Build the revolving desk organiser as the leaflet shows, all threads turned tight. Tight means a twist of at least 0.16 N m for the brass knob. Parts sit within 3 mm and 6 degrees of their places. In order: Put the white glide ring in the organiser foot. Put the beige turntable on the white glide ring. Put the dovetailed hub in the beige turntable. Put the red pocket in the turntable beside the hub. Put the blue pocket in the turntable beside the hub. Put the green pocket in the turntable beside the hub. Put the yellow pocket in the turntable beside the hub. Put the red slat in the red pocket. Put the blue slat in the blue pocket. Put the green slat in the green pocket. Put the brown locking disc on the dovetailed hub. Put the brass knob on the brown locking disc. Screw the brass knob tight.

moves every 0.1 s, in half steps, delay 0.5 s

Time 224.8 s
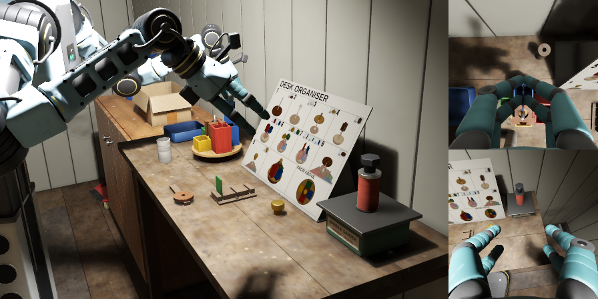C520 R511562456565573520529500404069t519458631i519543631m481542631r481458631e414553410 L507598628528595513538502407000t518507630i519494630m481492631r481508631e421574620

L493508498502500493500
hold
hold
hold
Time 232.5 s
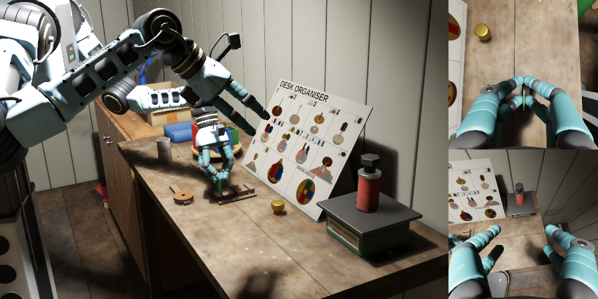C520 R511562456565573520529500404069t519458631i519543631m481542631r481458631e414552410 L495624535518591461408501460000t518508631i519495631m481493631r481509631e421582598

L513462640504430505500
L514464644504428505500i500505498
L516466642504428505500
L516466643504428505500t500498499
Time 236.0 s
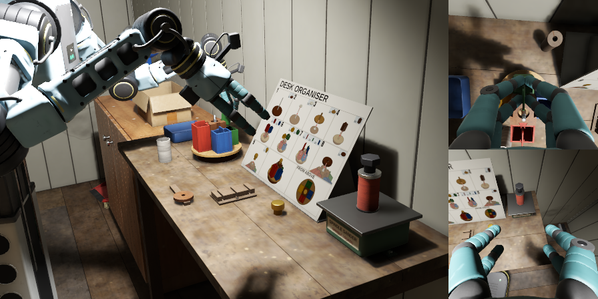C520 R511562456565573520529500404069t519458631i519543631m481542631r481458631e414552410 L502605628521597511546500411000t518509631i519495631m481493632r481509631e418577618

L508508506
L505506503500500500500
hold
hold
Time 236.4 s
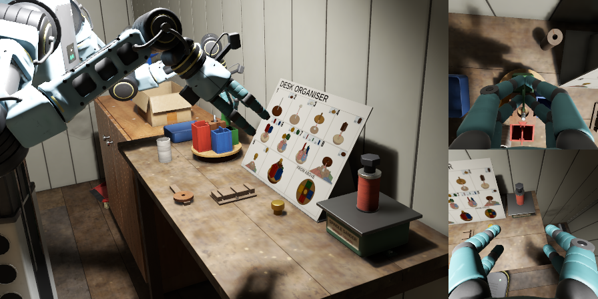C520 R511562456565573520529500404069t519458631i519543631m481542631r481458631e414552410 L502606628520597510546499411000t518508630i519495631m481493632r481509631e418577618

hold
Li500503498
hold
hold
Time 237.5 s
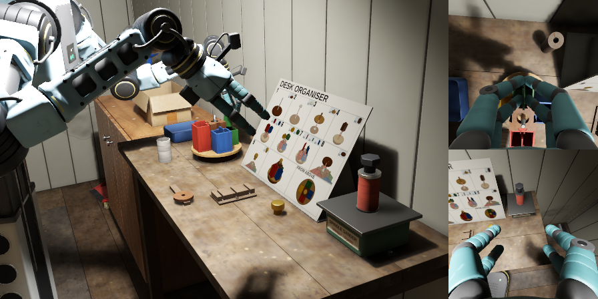C520 R511562456565573520529500404069t519458631i519543631m481542631r481458631e414552410 L504607629521597511546500411000t518508630i519495631m481493632r481509631e420576618

L498506501
L498506501e498498507
L498508501i500504498
L501506502
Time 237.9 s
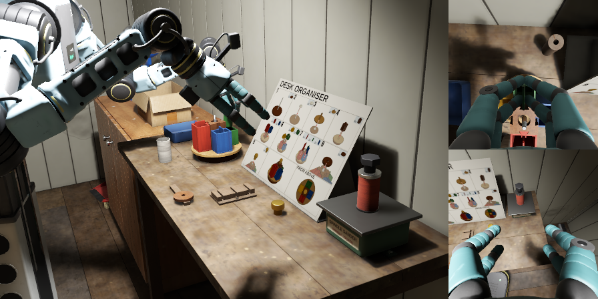C520 R511562456565573520529500404069t519458631i519543631m481542631r481458631e414552410 L504607629526595517544504411000t518508630i519495631m481493632r481509631e417578618

hold
L501502504
L501502504
L498506501503500497500
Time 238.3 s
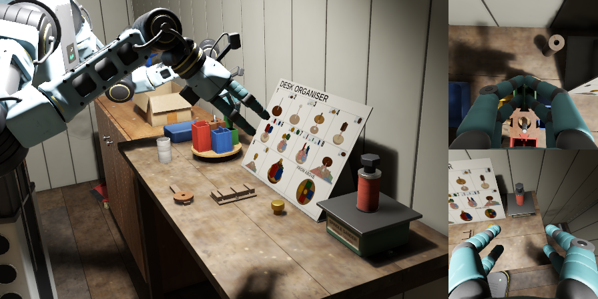C520 R511562456565573520529500404069t519458631i519543631m481542631r481458631e414552410 L504609629527595518544504410000t518508630i519495631m481493632r481509631e416578618

L496508499504500493500
L493508498
hold
hold
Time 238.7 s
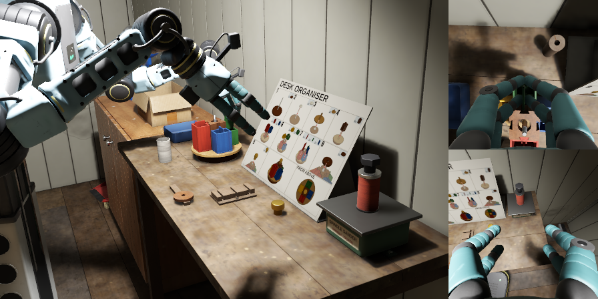C520 R511562456565573520529500404069t519458631i519543631m481542631r481458631e414553410 L505610630527595518544504410000t518508630i519495630m481493632r481509631e416578619

hold
hold
hold
L496504499
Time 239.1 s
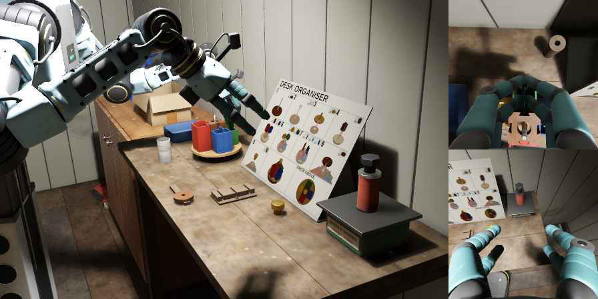C520 R511562456565573520529500404069t519458631i519543631m481542631r481458631e414553410 L504611629530593519544505410000t518508630i519495630m481493632r481509631e414579619

L493512498
L494518500497500509500
L496522501491498519500
L501522502487498525500
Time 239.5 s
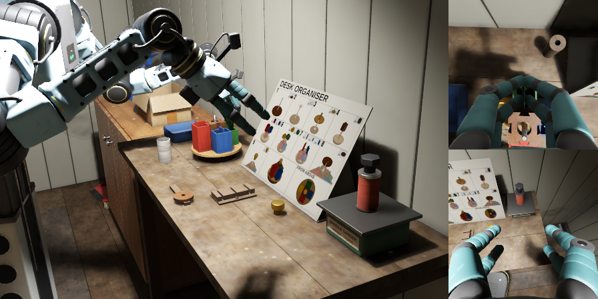C520 R511562456565573520529500404069t519458631i519543631m481542631r481458631e414553410 L504611629530593519544505410000t518508630i519495630m481493632r481509631e413579619

L500524500487498525500
L501524502488498522500
L501522502491500517500i500503498
L498516501495500512500
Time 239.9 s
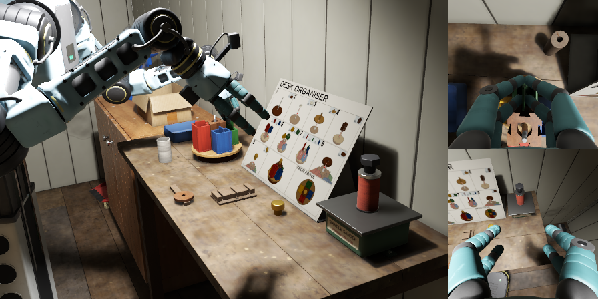C520 R511562456565573520529500404069t519458631i519543631m481542631r481458631e414553410 L503614629525595518544505411000t518508630i519495630m481493632r481509631e415578618

L498510501
L498504501
hold
hold
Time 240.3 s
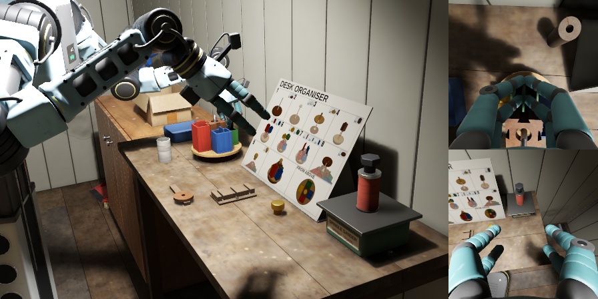C520 R511562456565573520529500404069t519458631i519543631m481542631r481458631e414553410 L504618629512599511545504411000t518508630i519495630m481493632r481509631e420576617

hold
Li500503499
L496496501t500501500i500500499m500503498r500497498
L498478499499500498500t500505500i500493500m500497499r500502499
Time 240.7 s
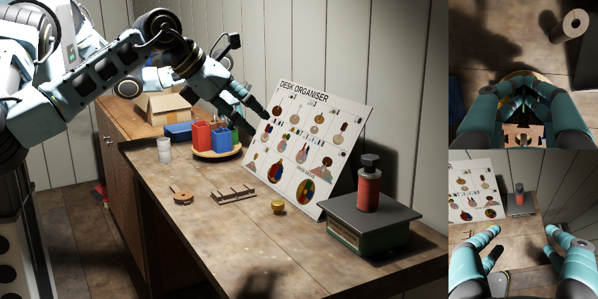C520 R511562456565573520529500404069t519458631i519543631m481542631r481458631e414553410 L504620629509599510544505411000t518508630i519495630m481493632r481509631e423575616

L496454495499502498500t500508501i500489501m500493500r500505500
L498432488501504498500m500493500r500505500
L499424482501506498500i500494501m500494500
L500432479501506498500t500501500m500497500
L501448483t500499500
L499470490499504498500i500501500
hold
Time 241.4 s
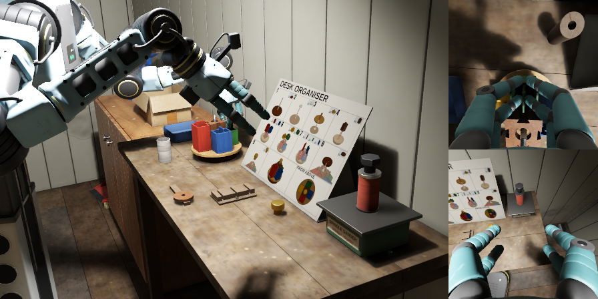C520 R511562456565573520529500404069t519458631i519543631m481542631r481458631e414553410 L504615629510599510544505410009t518514631i519488631m481490631r481512631e423574617

Lt500499500
L498498501
hold
L498496499t500506500i500494500m500494500r500506500
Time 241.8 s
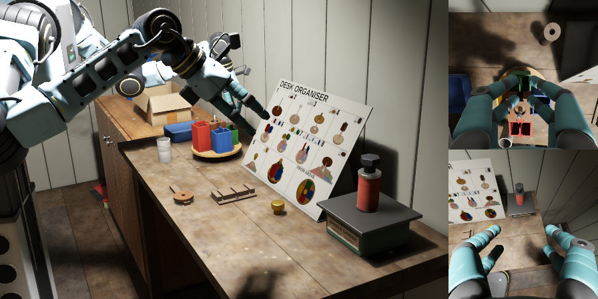C520 R511562456565573520529500404069t519458631i519543631m481542631r481458631e414553410 L504604625512599510541505409014t518515631i519485631m481486631r481514631e425573617

L495478497t500518500i500482500m500482500r500518500
L492458488501504498500t500527500i500471500m500471500r500529500
L480460456502516491500t500526500i500474500m500473500r500527500e486508502
L465476419504528484500
L453508391504538480500
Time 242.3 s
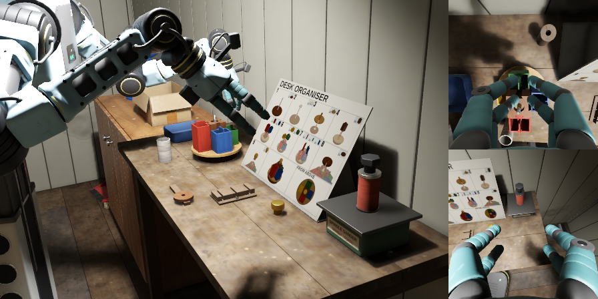C520 R511562456565573520529500404069t519458631i519543631m481542631r481458631e414553410 L504603625512599510540504409012t518514631i519485631m481486631r481514631e425573617

L446534376504544478500
L444550371501546477500i500498500
L444556371499546475500e411536487
L444556371497546476500
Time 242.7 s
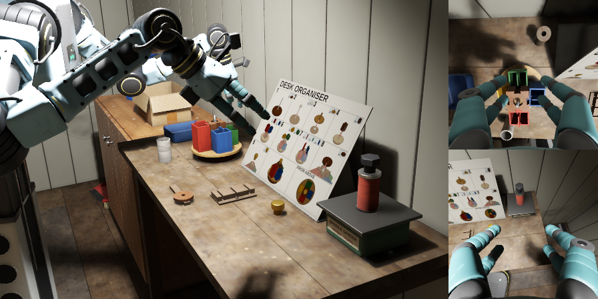C520 R511562456565573520529500404069t519458631i519543631m481542631r481458631e414553410 L503598622514598510537504407059t518539632i519463632m481463632r481537632e425573617

L442558371495546476500
L442556369493546477500
L442556369492546475500
L444556371491548476500e434504497
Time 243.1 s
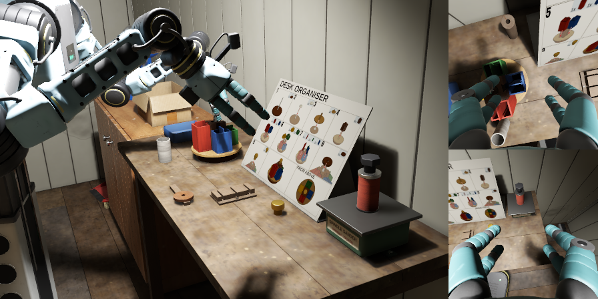C520 R511562456565573520529500404069t519458631i519543631m481542631r481458631e414553410 L495601602529595508514504401075t518546631i519455631m481454631r481546631e412581614

L445558372489548476500e446502500
L445556374487546477500e455500497
L447554378485544479500e464502492
L453550391486540481500e474500491
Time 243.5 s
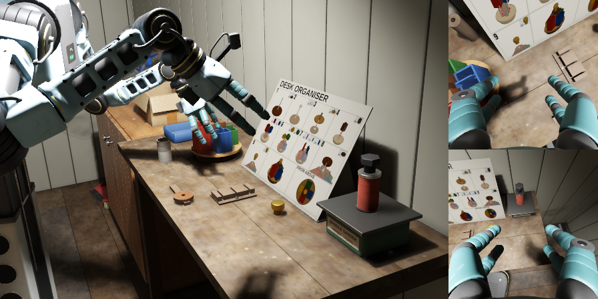C520 R511562456565573520529500404069t519458631i519543631m481542631r481458631e414552410 L486611579544590497487503401075t518546631i519454631m481454631r481546631e397586612

L460546410487534485500e485502492
L472542442491522490500e493500496
L483538470494512495500
L493528490
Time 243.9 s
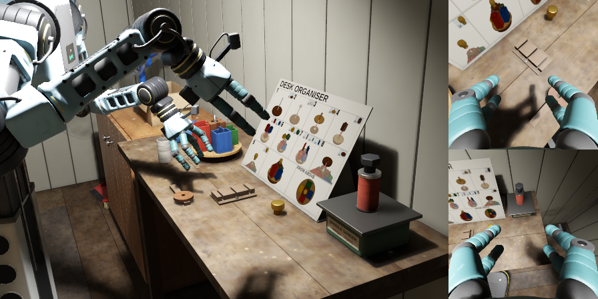C520 R511562456565573520529500404069t519458631i519543631m481542631r481458631e414552410 L478621555553582479460502408075t518546631i519454631m481454631r481546631e387587611

hold
hold
hold
hold
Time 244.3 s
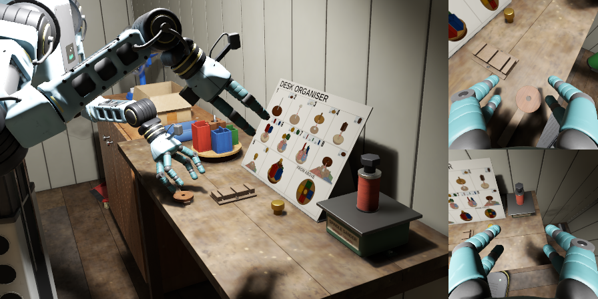C520 R511562456565573520529500404069t519458631i519543631m481542631r481458631e415552410 L471629538554575463443500418075t518546631i519454631m481454631r481546631e384587609

L496510501499500498500t500489500i500511500m500511500r500489500
L498520501
L498522501t500489500i500511500m500511500r500489500
L499516502t500499499i500502499m500502499r500497499
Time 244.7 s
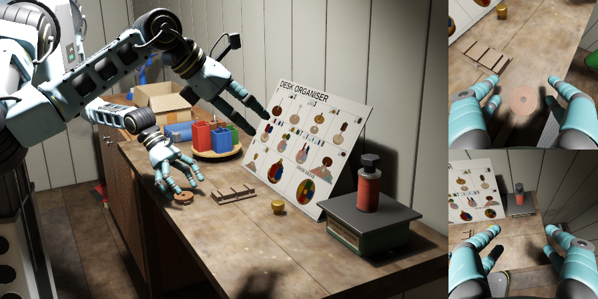C520 R511562456565573520529500404069t519458631i519543631m481542631r481458631e414552410 L471633537554575461441500419075t518546631i519454631m481454631r481546631e384587609

Lt500493499i500511499m500511499r500489499
Lt500497499i500504499m500504499r500496499
Lt500491499i500512498m500513498r500488498
L497496503t500489498i500517496m500520496r500480496
L498482509499498498500t500501501i500498501m500502500r500498500
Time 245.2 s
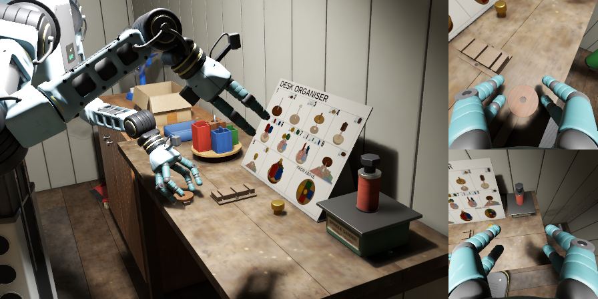C520 R511562456565573520529500404069t519458631i519543631m481542631r481458631e414552410 L471636537554574461441500419054t518535631i519464631m481464632r481536631e383587608

L502464520499494498500
L512450553500480500500i500489502m500502500
L520446586500468500500r500497500
L525444611500460500500m500504500e473486527
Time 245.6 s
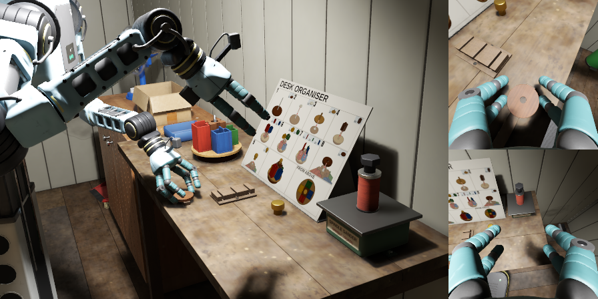C520 R511562456565573520529500404069t519458631i519543631m481542631r481458631e414552410 L471636537554574461441500419040t518529630i519472630m481467631r481533631e383587608

L529442623500456500500r500496500e477486528
L532442626500454500500m500505500e482488524
L532442626500452500500r500495500e487490519
L532440626501452498500
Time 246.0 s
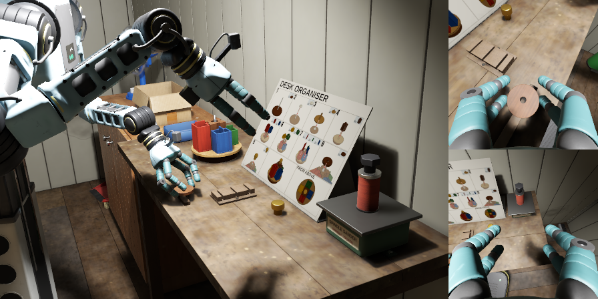C520 R511562456565573520529500404069t519458631i519543631m481542631r481458631e414552410 L472631540556574463445500417044t518531631i519471631m481466631r481534631e382586610

L532440626501452498500m500505499r500494500
L530440627502454499500m500506499
L532440626500452500500e517500507
L532440626500452500500r500493499e527502506
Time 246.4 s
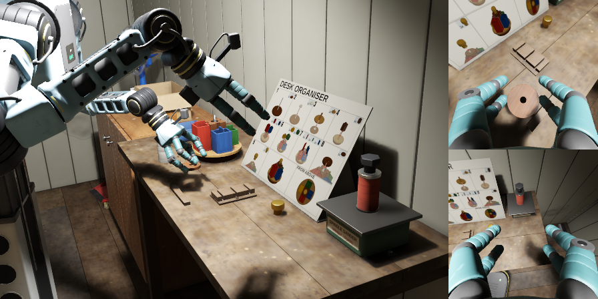C520 R511562456565573520529500404069t519458631i519543631m481542631r481458631e414552410 L477621561563574478467500406047t518532631i519468631m481466631r481534631e377584615

L532442626500452500500m500506499e535502506
L531442624502454499500m500507499e541504504
L530448620502456499500r500493499e545502505
L525472605502460499500r500492499e540502502
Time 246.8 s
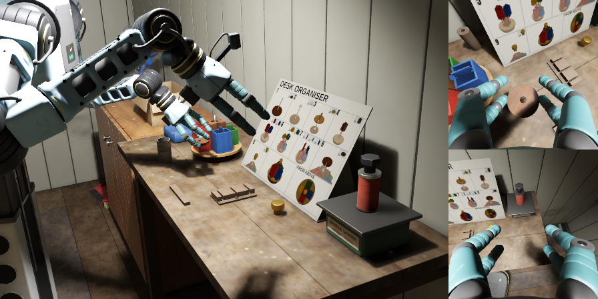C520 R511562456565573520529500404069t519458631i519543631m481542631r481458631e414552410 L483610586567574498498500400047t518532631i519468631m481466631r481534632e377583617

L522496585500466500500
L513518557500478500500m500508499r500492498
L505528530
L499522511r500491498
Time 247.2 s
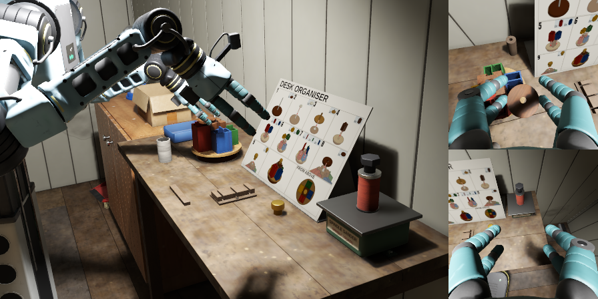C520 R511562456565573520529500404069t519458631i519543631m481542631r481458631e414552410 L489600608565574517525499403047t518532631i519468631m481466631r481534632e384583619

Lm500509499
hold
hold
Lm500510499r500491499
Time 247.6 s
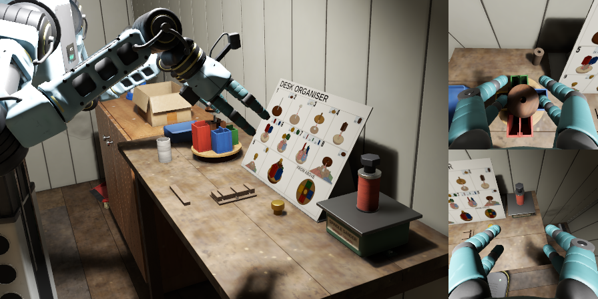C520 R511562456565573520529500404069t519458631i519543631m481542631r481458631e414552410 L492599622561574527541499409047t518532631i519468631m481466631r481533631e387583619

hold
L498500501r500490499
Lm500511498
hold
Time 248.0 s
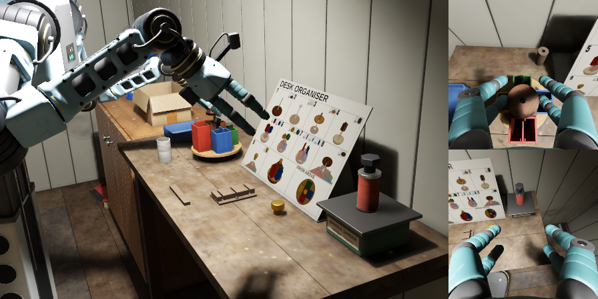C520 R511562456565573520529500404069t519458631i519543631m481542631r481458631e414552410 L492602623561574528543500410047t518532631i519468631m481466631r481533631e387584618

hold
L499504502500498500500m500511498
L499512502500496500500r500489499
L498520501m500511498r500488498
L498524499
L498526501
L498526501
L498518501m500512498r500487498
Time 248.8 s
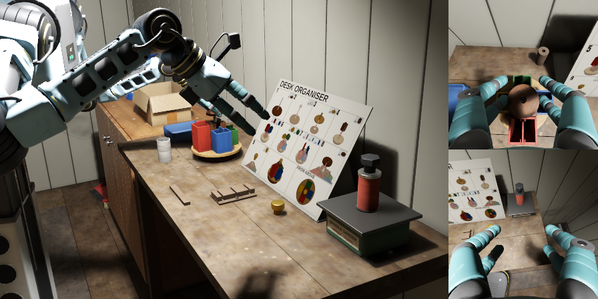C520 R511562456565573520529500404069t519458631i519543631m481542631r481458631e414552410 L492602623560574529543500410047t518532631i519468631m481467631r481534631e387584618

hold
hold
hold
Lt500509500i500491500m500503499r500496499
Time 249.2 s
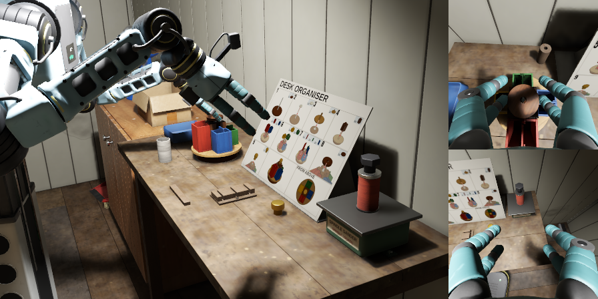C520 R511562456565573520529500404069t519458631i519543631m481542631r481458631e414552410 L493607623560574530544500410047t518532631i519468631m481467631r481533631e386584616

L498498501m500501499r500498499
L501482498497502505500m500500499r500499500
L508464493495506512500m500499500r500501500e539494518
L523452485486514531500m500498500r500502500
L538450474480522552500m500498500r500505500
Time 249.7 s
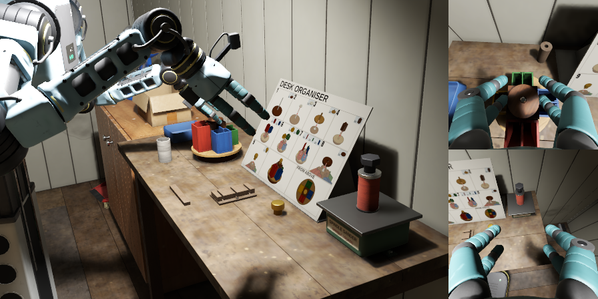C520 R511562456565573520529500404069t519458631i519543631m481542631r481458631e414552410 L493608623560574530544500410047t518532631i519468631m481467631r481533631e385584616

L548448465476528566500m500496500r500506500
L551448460477530570500m500495500r500506500
L543450464480528565500
L535456471485524555500
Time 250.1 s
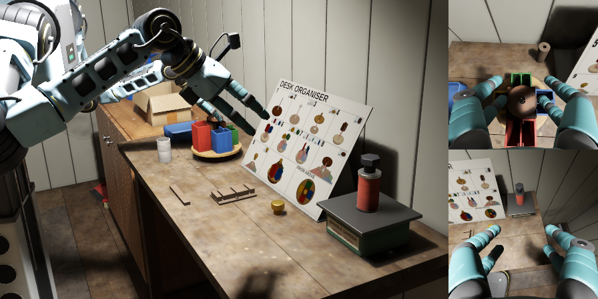C520 R511562456565573520529500404069t519458631i519543631m481542631r481458631e414552410 L493605622557578527542500409064t518540631i519460631m481464631r481534631e388584617

L525466478489518541500e592428499
L516476485494512529500e561436515
L507486494496506516500e532456517
L502494499
